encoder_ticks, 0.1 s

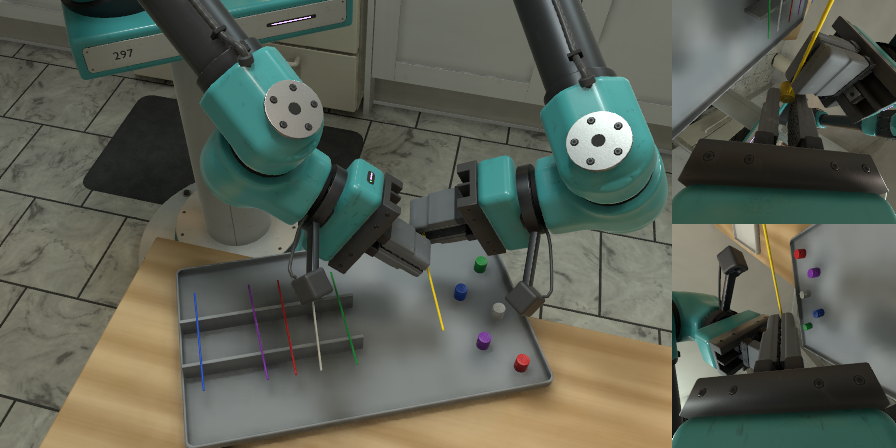R joints -13 57 73 66 24 -28, 780 61 118, 48 71 -51, -8 -54 -84, 1. L joints -2 70 40 36 99 163, 742 91 114, -43 -78 -46, -10 -47 88, 13. Camera 1149 -158 659, -61 22 -76, 34 94 0
1896,2701,2882,2797,2323,1726,1,2025,2840,2499,2463,3177,3904,13

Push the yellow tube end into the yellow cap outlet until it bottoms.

1896,2702,2880,2795,2323,1729,14,2025,2839,2499,2463,3177,3904,0
